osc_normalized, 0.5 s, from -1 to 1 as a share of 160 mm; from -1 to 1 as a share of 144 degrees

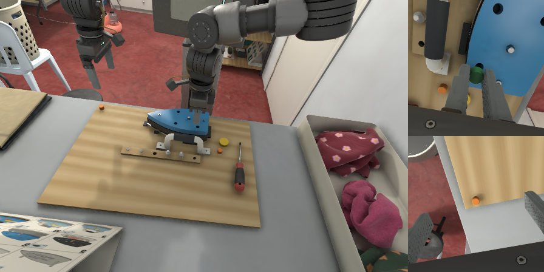R 390 -259 964, 0 0 -100, 99 11 0, 110. L 435 69 898, 1 0 -100, -99 -10 -1, 16. Camera 917 126 1367, -66 -3 -75, -17 98 11

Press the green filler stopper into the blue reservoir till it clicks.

[0.000, 0.000, 0.000, 0.000, 0.000, 0.000, -1.00, -0.019, 0.020, -0.075, 0.000, 0.000, 0.000, 0.85]
